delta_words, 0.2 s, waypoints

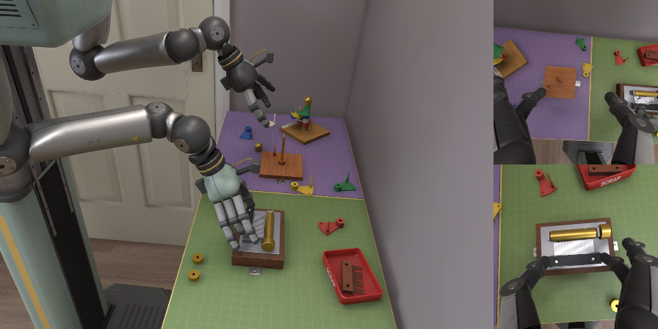R 19 592 665, 51 86 -6, -10 -1 -100, 77, tips 0 -50 145, 23 77 145, 0 45 146, -23 77 145. L 62 456 923, 57 82 -6, -9 -1 -100, 93, tips 0 56 145, 23 -102 129, 0 -55 146, -23 -102 129. Base. Camera 666, 2 56 83, 100 -3 0

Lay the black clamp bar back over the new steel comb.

R down 5 close 15t500510500i500500500m500485499r500500500 L right 0 open 1t500500500i500500501m500500500r500500501 B500500500
